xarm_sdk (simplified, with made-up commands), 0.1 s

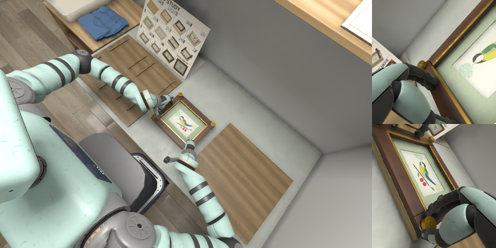R 365 -163 54, 0 0 -100, 92 39 0, 17, tips 10 25 104, 22 52 105, 5 57 106. L 453 69 49, 1 0 -100, -100 3 -1, 62, tips 13 -2 104, 20 -76 105, 5 -76 105. Base. Camera 183 -228 871, 31 18 -93, 68 -73 8
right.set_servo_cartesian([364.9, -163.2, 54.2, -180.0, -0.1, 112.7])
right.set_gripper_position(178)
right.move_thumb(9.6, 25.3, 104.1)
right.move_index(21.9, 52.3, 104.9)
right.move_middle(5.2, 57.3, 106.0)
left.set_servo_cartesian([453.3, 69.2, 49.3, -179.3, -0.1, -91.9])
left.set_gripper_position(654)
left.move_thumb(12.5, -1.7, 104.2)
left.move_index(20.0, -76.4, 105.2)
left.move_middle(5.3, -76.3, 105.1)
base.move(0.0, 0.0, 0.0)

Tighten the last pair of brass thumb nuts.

right.set_servo_cartesian([366.2, -165.8, 53.7, -179.9, -0.1, 117.2])
right.set_gripper_position(195)
right.move_thumb(8.6, 24.3, 104.1)
right.move_index(21.9, 53.3, 104.9)
right.move_middle(4.2, 59.3, 106.0)
left.set_servo_cartesian([453.2, 70.4, 42.8, -180.1, -0.1, -91.9])
left.set_gripper_position(663)
left.move_thumb(10.9, -2.6, 103.8)
left.move_index(20.0, -76.6, 105.2)
left.move_middle(4.7, -79.6, 106.3)
